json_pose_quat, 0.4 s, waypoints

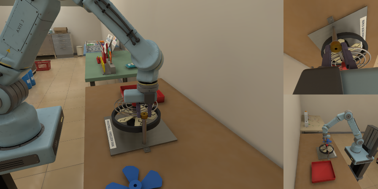R 520 -170 139, 0 1 -100, -98 22 0, 25. Base. Camera 356 -621 429, 28 87 -41, 95 -31 -2
{"arm": {"position": [0.520, -0.170, 0.139], "rotation": [0.003, -0.624, 0.781, 0.002], "gripper": 0.025}, "base": [0.000, 0.000, 0.000]}

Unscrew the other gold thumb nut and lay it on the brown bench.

{"arm": {"position": [0.518, -0.159, 0.140], "rotation": [0.002, -0.898, 0.439, -0.003], "gripper": 0.016}}
